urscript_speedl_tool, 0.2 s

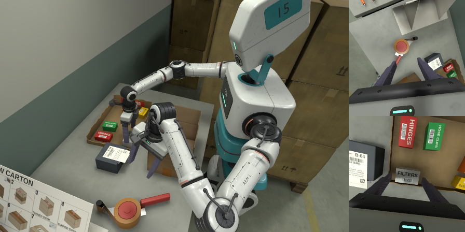R -158 844 873, 0 100 0, 17 0 99, 106. L -54 633 489, -24 97 1, -82 -21 53, 75. Base. Camera 911, 6 62 78, 99 -10 0

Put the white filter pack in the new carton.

speedl(in_tool([0.004, 0.007, 0.089, 0.00, 0.00, 0.00]), a=5) # right
rq_move(43) # right
speedl(in_tool([0.000, 0.000, 0.000, 0.00, 0.00, 0.00]), a=5) # left
rq_move(106) # left
set_base([0.000, 0.000, 0.00])
